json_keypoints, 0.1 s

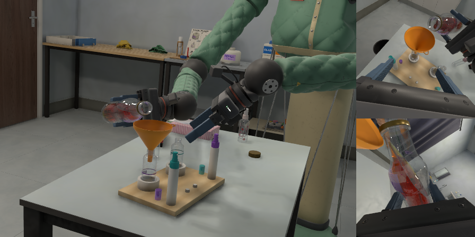R 1038 -71 180, 96 -28 -4, -5 -32 95, 58. L 987 159 181, 42 -58 -70, -81 -59 0, 110. Base. Camera 1727 756 449, -73 -64 -25, -67 73 9
{"right": {"points": [923.4, -36.8, 184.6, 1040.5, -58.7, 143.0, 1036.3, -83.3, 216.5]}, "left": {"points": [936.8, 228.8, 264.3, 934.5, 120.7, 181.0, 1039.9, 196.9, 180.7]}, "base": [0.0, 0.0, 0.000]}

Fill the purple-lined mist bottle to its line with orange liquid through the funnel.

{"right": {"points": [923.5, -37.1, 187.9, 1039.8, -61.5, 147.4, 1036.9, -81.6, 218.3]}, "left": {"points": [936.8, 228.9, 264.3, 934.6, 120.8, 181.0, 1039.9, 197.0, 180.6]}}
